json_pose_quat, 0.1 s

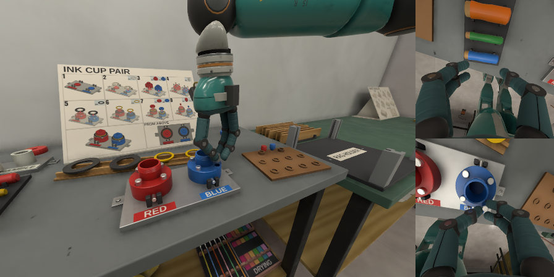R 425 -162 79, 3 -8 -100, 29 -95 9, 2, tips 0 -11 145, 12 10 147, -12 5 146. L 396 248 114, -1 2 -100, 29 -96 -2, 53, tips 0 36 146, 12 -35 146, -12 -35 146. Base. Head -23 20. Camera 193 -37 207, 86 -37 -34, -40 -92 0
{"right": {"position": [0.425, -0.162, 0.079], "rotation": [0.043, 0.988, 0.147, 0.007], "gripper": 0.002, "thumb": [0.000, -0.011, 0.145], "index": [0.012, 0.010, 0.147], "middle": [-0.012, 0.005, 0.146]}, "left": {"position": [0.396, 0.248, 0.114], "rotation": [0.011, -0.989, -0.148, 0.002], "gripper": 0.053, "thumb": [0.000, 0.036, 0.146], "index": [0.012, -0.035, 0.146], "middle": [-0.012, -0.035, 0.146]}, "base": [0.000, 0.000, 0.000], "head": [-0.408, 0.350]}

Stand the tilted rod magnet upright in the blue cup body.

{"right": {"position": [0.427, -0.161, 0.072], "rotation": [0.043, 0.991, 0.128, 0.006], "gripper": 0.000, "thumb": [0.000, -0.008, 0.144], "index": [0.012, 0.005, 0.145], "middle": [-0.012, 0.006, 0.146]}, "left": {"index": [0.012, -0.036, 0.146]}, "head": [-0.406, 0.350]}
